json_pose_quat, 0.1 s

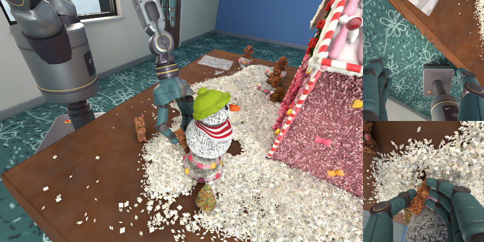R 648 -689 819, 20 -38 -90, 88 47 0, 35, tips 0 -36 231, 37 19 234, 0 27 236, -37 18 234. L 715 266 1083, 0 0 -100, 0 -100 0, 202, tips 0 120 232, 37 -117 234, 0 -117 234, -37 -117 234. Camera 529 -1197 1307, 17 76 -62, 98 -17 6
{"right": {"position": [0.648, -0.689, 0.819], "rotation": [0.187, 0.503, 0.836, -0.115], "gripper": 0.035, "thumb": [0.000, -0.036, 0.231], "index": [0.037, 0.019, 0.234], "middle": [0.000, 0.027, 0.236], "ring": [-0.037, 0.018, 0.234]}, "left": {"position": [0.715, 0.266, 1.083], "rotation": [0.001, -1.000, 0.000, 0.001], "gripper": 0.202, "thumb": [0.000, 0.120, 0.232], "index": [0.037, -0.117, 0.234], "middle": [0.000, -0.117, 0.234], "ring": [-0.037, -0.117, 0.234]}}

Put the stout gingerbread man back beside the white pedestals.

{"right": {"gripper": 0.020, "thumb": [0.000, -0.031, 0.230], "middle": [0.000, 0.018, 0.234], "ring": [-0.037, 0.017, 0.234]}, "left": {"rotation": [0.000, -1.000, 0.000, 0.001]}}
